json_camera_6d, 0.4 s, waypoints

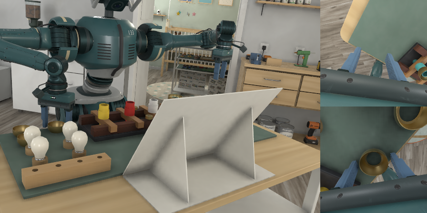R -357 65 1061, -10 95 30, -98 -14 13, 73. L 263 -136 1367, -10 95 29, -57 19 -80, 56. Base. Camera 444, 10 -95 -30
{"right": {"position": [-0.357, 0.065, 1.061], "rotation": [-0.163, 0.279, -0.946, -0.982, -0.142, 0.127], "gripper": 0.073}, "left": {"position": [0.263, -0.136, 1.367], "rotation": [0.816, 0.247, -0.522, -0.569, 0.187, -0.801], "gripper": 0.056}, "base": [0.000, 0.000, 0.000]}

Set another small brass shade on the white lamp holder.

{"right": {"position": [-0.357, 0.065, 1.061], "rotation": [-0.170, 0.282, -0.944, -0.981, -0.141, 0.134], "gripper": 0.033}, "left": {"position": [0.262, -0.137, 1.367], "rotation": [0.816, 0.247, -0.522, -0.569, 0.187, -0.801], "gripper": 0.056}, "base": [0.000, 0.000, 0.000]}
